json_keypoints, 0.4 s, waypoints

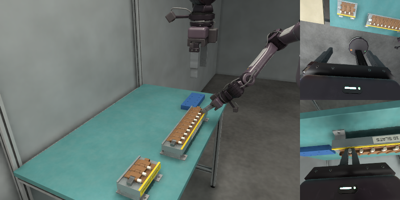R 504 -264 80, 71 -5 -70, 8 100 0, 10. L 438 265 481, 0 0 -100, 0 -100 0, 110. Base. Camera 293 945 684, 38 -83 -41, -92 -40 -3
{"right": {"points": [418.5, -257.5, 164.5, 502.8, -279.0, 80.4, 505.0, -248.9, 80.5]}, "left": {"points": [438.1, 265.0, 601.1, 437.8, 199.9, 481.1, 437.8, 329.9, 481.1]}, "base": [0.0, 0.0, 0.000]}

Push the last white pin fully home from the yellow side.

{"right": {"points": [435.1, -258.3, 164.2, 519.8, -274.8, 80.1, 521.3, -254.6, 80.1]}, "left": {"points": [437.9, 264.9, 601.2, 437.6, 199.9, 481.2, 437.6, 329.9, 481.2]}}
